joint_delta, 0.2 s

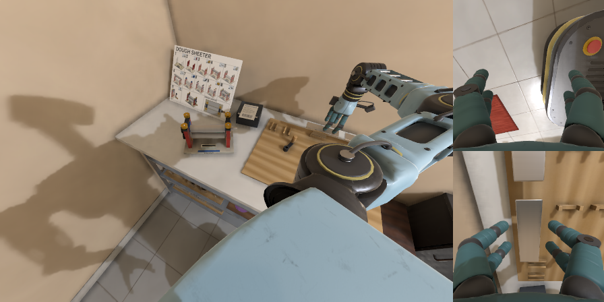R joints 79 117 -92 68 -81 81 22, 145 -743 901, 0 0 -100, -31 95 0, 56, tips 18 -36 131, 19 36 131, -19 35 131, -19 -36 131. L joints -13 22 -45 43 -163 19 -57, 92 290 374, 0 0 -100, 0 -100 0, 112, tips 19 66 131, 19 -66 131, -19 -66 131, -19 66 131. Torso joints 661. Base. Head -44 52. Camera 104 -55 1355, 45 -43 -78, -70 -72 0

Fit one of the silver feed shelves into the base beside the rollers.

R501498485501505487500502t500499500i500501500m500501500r500499500 L500500500499500500500500 B500500500
